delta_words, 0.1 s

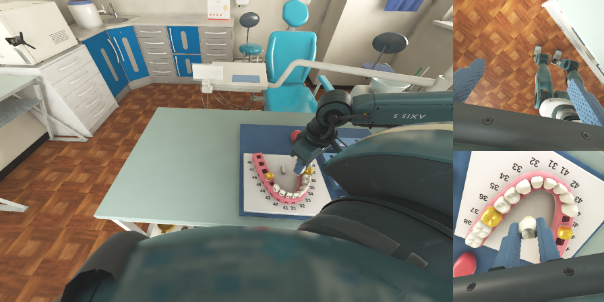R 226 408 299, 1 100 0, -82 1 -58, 21. L -444 69 47, 0 100 0, 86 0 50, 110. Base. Head -30 48. Camera 539, 0 74 67, 100 0 0

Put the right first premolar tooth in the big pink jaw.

R left 52 down 7 near 4 cw 8 tipleft 1 close 9 L right 0 B500500500 E501500
